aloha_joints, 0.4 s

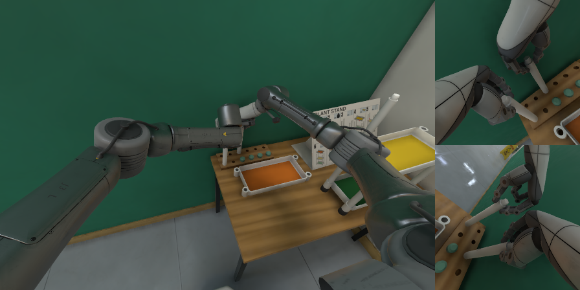R joints 46 47 -36 74 85 -61 -67, 767 -316 201, 33 -6 -94, 18 98 0, 14, tips 16 35 134, 26 67 135, 6 65 135, -11 43 67. L joints 84 -1 -95 58 50 -60 89, 713 -216 201, 0 0 -100, -100 9 0, 14, tips 16 -35 133, 26 -67 135, 6 -63 135, -11 -43 68. Torso joints 695. Base. Head -15 45. Camera 135 -24 775, 68 -18 -71, -26 -97 0
[1.459, -0.021, -1.665, 1.007, 0.868, -1.052, 1.558, 0.14, 0.016, -0.035, 0.133, 0.026, -0.067, 0.135, 0.006, -0.063, 0.135, -0.011, -0.043, 0.068, 0.809, 0.815, -0.628, 1.297, 1.486, -1.057, -1.175, 0.14, 0.016, 0.035, 0.134, 0.026, 0.067, 0.135, 0.006, 0.065, 0.135, -0.011, 0.043, 0.067, 0.695, 0.000, 0.000, 0.000, -0.263, 0.786]

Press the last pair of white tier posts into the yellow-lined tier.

[1.532, 0.049, -1.614, 1.137, 0.907, -1.132, 1.565, 0.00, 0.017, -0.053, 0.128, 0.024, -0.056, 0.132, 0.006, -0.054, 0.131, -0.011, -0.045, 0.064, 0.847, 0.867, -0.605, 1.368, 1.500, -1.116, -1.104, 0.01, 0.018, 0.062, 0.123, 0.024, 0.052, 0.130, 0.006, 0.051, 0.129, -0.011, 0.044, 0.063, 0.693, 0.000, 0.000, 0.001, -0.262, 0.787]
